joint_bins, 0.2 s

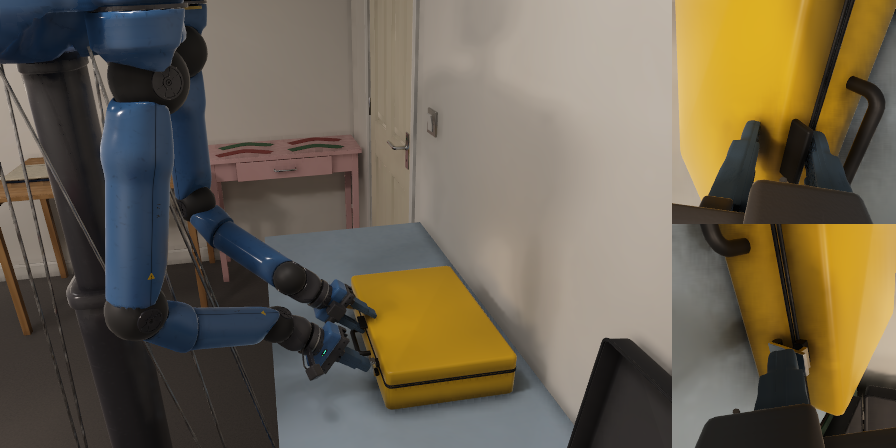R joints -36 -20 85 -62 -33 -9, 409 -108 75, 82 0 -58, 58 0 82, 0. L joints -44 -10 83 -51 -45 -16, 443 31 93, 78 0 -62, -62 -1 -78, 38. Torso joints 839. Base. Camera 225 -1051 831, 13 91 -40, 99 -16 -4

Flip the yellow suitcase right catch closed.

132 129 128 131 130 122 1 128 128 128 128 128 128 98 128 128 128 128
